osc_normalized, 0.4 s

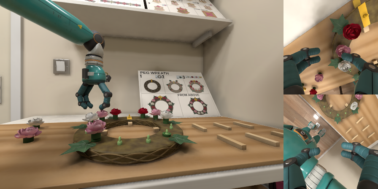R 300 -143 1168, -1 1 -100, 70 -71 -1, 49, tips 0 -33 130, 12 32 131, -12 32 131. L 578 87 930, -1 -1 -100, -57 -82 1, 49, tips 0 34 132, 12 -32 131, -12 -32 131. Base. Head -9 0. Camera 184 -15 980, 99 -16 0, -16 -99 0

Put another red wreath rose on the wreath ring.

[0.000, 0.000, 0.000, 0.000, 0.000, 0.000, 0.22, 0.000, 0.000, 0.000, 0.000, 0.000, 0.000, 0.000, 0.000, 0.000, -0.169, 0.400, 0.100, -0.004, 0.008, -0.050, 0.22, 0.000, -0.013, -0.023, 0.000, 0.000, 0.000, 0.000, 0.000, 0.000, 0.000, 0.000, 0.000, 0.000, 0.000]
